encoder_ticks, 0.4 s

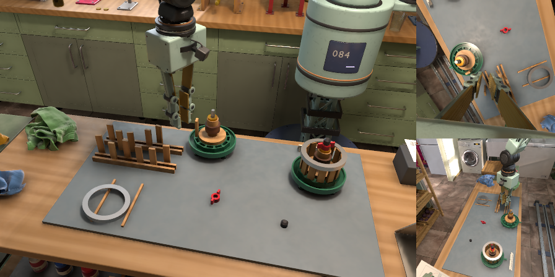R joints 39 48 105 0 28 84, 622 -489 150, 0 0 -100, 84 -55 0, 23. Torso joints 149. Camera 1368 -293 687, -77 -12 -62, -17 99 1
2497,2595,3238,2046,2362,3004,23,149

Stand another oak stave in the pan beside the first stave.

2493,2618,3193,2047,2377,2813,23,149
